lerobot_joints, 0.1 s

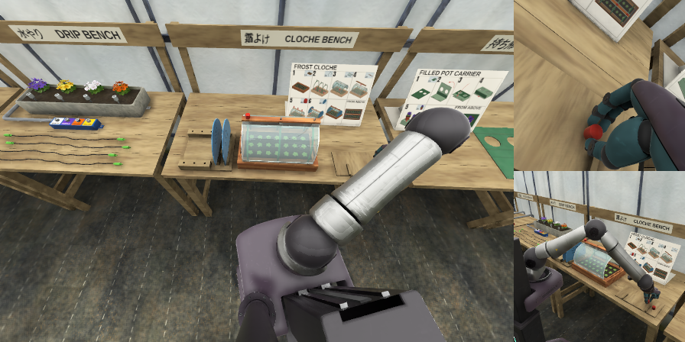R joints 65 63 -7 72 65 39 -103, 371 -539 38, 0 0 -100, 97 -26 0, 13, tips 15 32 125, 24 61 126, 7 60 125, -10 41 59, -22 41 53. Torso joints 737. Base. Camera 7 136 787, 50 -11 -86, -21 -98 0
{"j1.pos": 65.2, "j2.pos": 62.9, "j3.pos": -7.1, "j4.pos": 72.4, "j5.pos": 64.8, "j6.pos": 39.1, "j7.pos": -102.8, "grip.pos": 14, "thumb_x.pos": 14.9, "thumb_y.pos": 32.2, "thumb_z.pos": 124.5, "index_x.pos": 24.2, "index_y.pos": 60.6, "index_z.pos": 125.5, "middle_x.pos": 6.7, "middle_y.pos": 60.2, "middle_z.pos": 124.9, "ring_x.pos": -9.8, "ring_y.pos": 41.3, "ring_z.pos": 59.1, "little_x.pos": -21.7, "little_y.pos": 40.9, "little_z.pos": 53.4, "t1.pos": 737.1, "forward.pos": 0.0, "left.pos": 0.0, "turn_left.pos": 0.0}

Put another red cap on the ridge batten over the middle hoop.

{"j1.pos": 62.6, "j2.pos": 54.8, "j3.pos": -6.3, "j4.pos": 81.4, "j5.pos": 65.1, "j6.pos": 36.6, "j7.pos": -102.4, "grip.pos": 0, "thumb_x.pos": 15.8, "thumb_y.pos": 38.3, "thumb_z.pos": 123.1, "index_x.pos": 23.8, "index_y.pos": 58.0, "index_z.pos": 125.2, "middle_x.pos": 6.6, "middle_y.pos": 58.0, "middle_z.pos": 124.0, "ring_x.pos": -10.6, "ring_y.pos": 42.0, "ring_z.pos": 58.4, "little_x.pos": -21.5, "little_y.pos": 40.9, "little_z.pos": 53.3, "t1.pos": 737.1, "forward.pos": 0.1, "left.pos": -0.1, "turn_left.pos": 0.0}
